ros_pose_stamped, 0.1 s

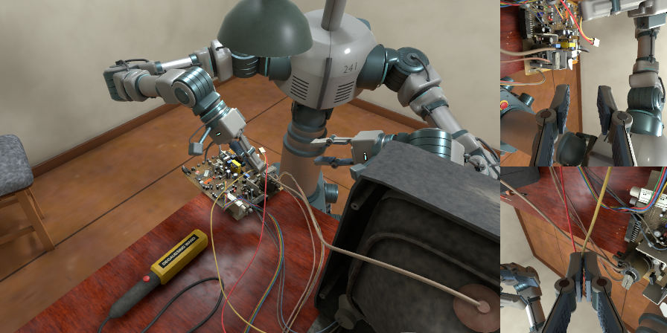R 454 -158 140, 21 67 -71, -42 -59 -69, 1. L 437 -19 181, -40 -80 -44, -29 -34 89, 30. Base. Camera 1046 -134 636, -76 -5 -65, -10 99 5
right_pose: {position: {x: 0.4542, y: -0.1584, z: 0.1395}, orientation: {x: -0.892, y: 0.242, z: -0.017, w: 0.381}}
right_gripper: {position: 0.0008}
left_pose: {position: {x: 0.4373, y: -0.0187, z: 0.1811}, orientation: {x: 0.814, y: -0.241, z: -0.094, w: 0.521}}
left_gripper: {position: 0.0296}
base: {forward: 0.0000, left: 0.0000, turn_left: 0.000}

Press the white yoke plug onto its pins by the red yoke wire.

right_pose: {position: {x: 0.4423, y: -0.1664, z: 0.1417}, orientation: {x: -0.890, y: 0.176, z: -0.034, w: 0.419}}
right_gripper: {position: 0.0002}
left_pose: {position: {x: 0.4304, y: -0.0528, z: 0.1710}, orientation: {x: 0.771, y: -0.230, z: -0.131, w: 0.579}}
base: {forward: 0.0002, left: 0.0000, turn_left: 0.000}
